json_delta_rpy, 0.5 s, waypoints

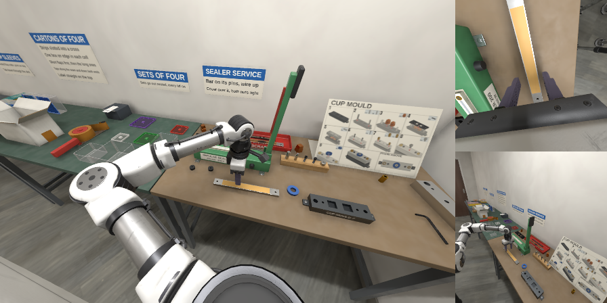R 638 97 867, 0 -3 -100, -100 -9 0, 46. Base. Camera 251 25 1335, 72 22 -65, 29 -96 0

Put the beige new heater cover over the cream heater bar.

{"arm": {"position": {"x": -0.1, "y": 4.2, "z": -51.1}, "rotation": {"roll": 0.0, "pitch": 0.0, "yaw": -0.5}}, "base": {"forward": 0.2, "left": 0.0, "turn_left": 0.0}}
